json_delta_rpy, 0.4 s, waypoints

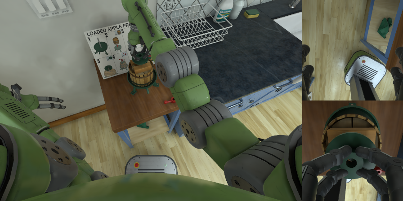R 634 58 1052, -1 -1 -100, 39 -92 0, 4, tips 21 -8 144, 18 12 144, -18 13 145, -18 -15 145. L 341 485 990, 15 -4 -99, 48 -87 10, 126, tips 18 74 147, 18 -74 147, -18 -74 147, -18 74 147. Base. Head 0 62. Camera 99 3 1561, 47 0 -88, 0 -100 0

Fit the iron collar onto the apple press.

{"right": {"position": {"x": -0.2, "y": -0.1, "z": -21.5}, "rotation": {"roll": 0.0, "pitch": -0.1, "yaw": 0.1}, "grip": 0.00, "thumb": {"thumb_x": -3.0, "thumb_y": 19.4, "thumb_z": -11.5}, "index": {"index_x": 0.0, "index_y": -32.7, "index_z": -20.0}, "middle": {"middle_x": 0.0, "middle_y": -33.9, "middle_z": -20.8}, "ring": {"ring_x": 0.0, "ring_y": 36.2, "ring_z": -21.2}}, "left": {"position": {"x": -0.8, "y": -0.1, "z": 0.1}, "rotation": {"roll": 0.2, "pitch": -0.1, "yaw": -0.2}}, "base": {"forward": -0.1, "left": -0.4, "turn_left": 0.0}}
